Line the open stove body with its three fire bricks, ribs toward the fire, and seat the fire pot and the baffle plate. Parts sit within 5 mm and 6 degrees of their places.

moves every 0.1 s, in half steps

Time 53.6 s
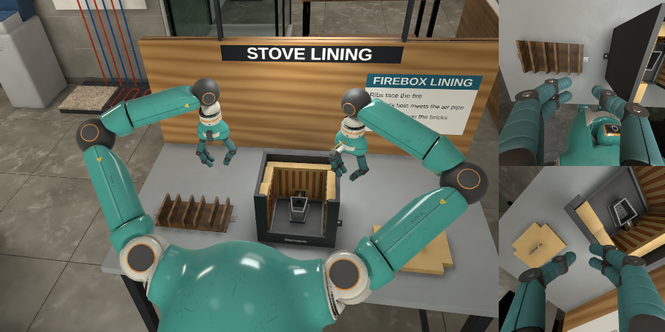C542 R560696456500600501432499573020t500481645i512519646m488519646e609658403 L466692473500600500599500484029t500523645i512477647m488478646e397645447

R581542468498546499500
R576554467500542500500m500501500
R572562468500540500500
R571566470500540498500
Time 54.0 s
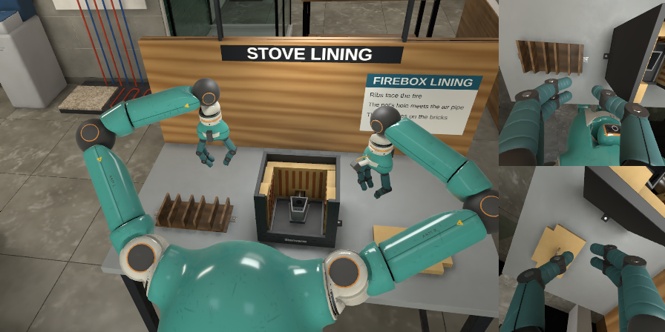C542 R577706449500600500459500591024t500479646i512520646m488520647e617665388 L466692473500600500599500484029t500523645i512477647m488478646e397645447

R571570470500538498500
R571570468500538500500
R571568468502538500500
R571568468501538498500
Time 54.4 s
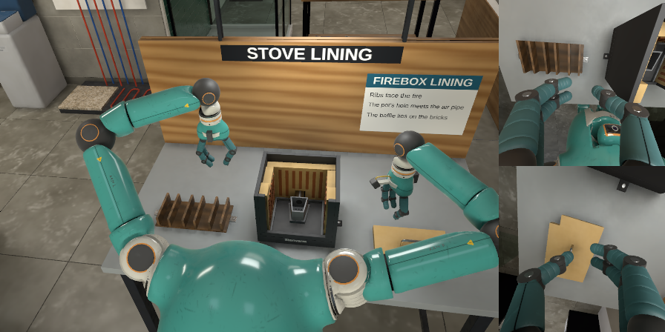C542 R593722442500600500487500599024t500479646i512520647m488521647e621671373 L466692473500600500599500484029t500523645i512477647m488478646e397645447

R569568469500538498500
R565564472500536500500
R553550479500528500500
R534532486500518500500
